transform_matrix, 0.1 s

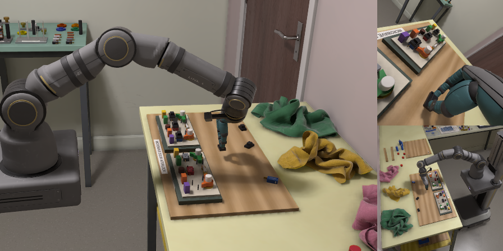R 565 12 60, 0 0 -100, 10 100 0, 3, tips 13 28 104, 13 50 106, 6 37 54. Base. Camera 169 -1134 676, 23 88 -43, 97 -23 4
matrix: -0.995 0.097 0.004 0.565 0.097 0.995 0.004 0.012 -0.003 0.004 -1.000 0.060; gripper: 0.003; thumb: 0.013 0.028 0.104; index: 0.013 0.050 0.106; middle: 0.006 0.037 0.054
base: 0.000 0.000 0.000

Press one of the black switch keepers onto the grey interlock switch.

matrix: -0.995 0.097 0.003 0.536 0.097 0.995 0.003 0.007 -0.003 0.004 -1.000 0.091; gripper: 0.000; thumb: 0.014 0.040 0.101; index: 0.015 0.039 0.102; middle: 0.005 0.037 0.053
